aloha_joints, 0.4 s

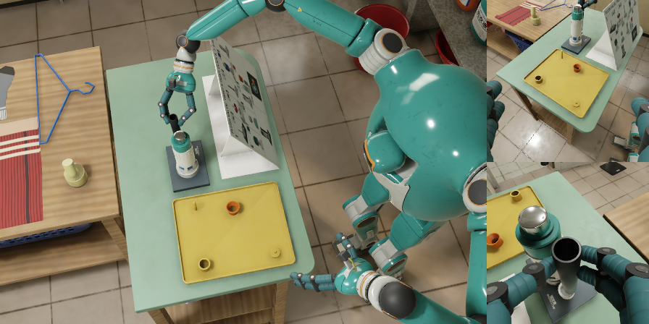R joints 112 76 -144 66 -161 -48 -11, 595 -428 212, 51 55 -66, 74 -67 0, 19, tips 0 -19 145, 12 18 146, -12 16 146. L joints 52 64 -4 107 -72 82 -115, 464 190 384, 26 -77 -59, -95 -30 -4, 126, tips 0 75 145, 12 -74 147, -12 -74 147. Torso joints 479. Base. Camera 775 521 1660, -18 -44 -88, -90 44 -3
[0.909, 1.109, -0.062, 1.871, -1.262, 1.425, -2.008, 1.00, 0.000, 0.075, 0.145, 0.012, -0.074, 0.147, -0.012, -0.074, 0.147, 1.950, 1.327, -2.522, 1.156, -2.802, -0.846, -0.190, 0.15, 0.000, -0.019, 0.145, 0.012, 0.018, 0.146, -0.012, 0.016, 0.146, 0.479, 0.000, 0.000, 0.000]

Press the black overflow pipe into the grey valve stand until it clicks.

[0.910, 1.110, -0.062, 1.872, -1.262, 1.425, -2.006, 1.00, 0.000, 0.075, 0.145, 0.012, -0.074, 0.147, -0.012, -0.074, 0.147, 1.958, 1.348, -2.525, 1.207, -2.809, -0.815, -0.206, 0.03, 0.000, -0.006, 0.140, 0.012, 0.007, 0.143, -0.012, 0.008, 0.143, 0.479, 0.000, 0.000, 0.000]
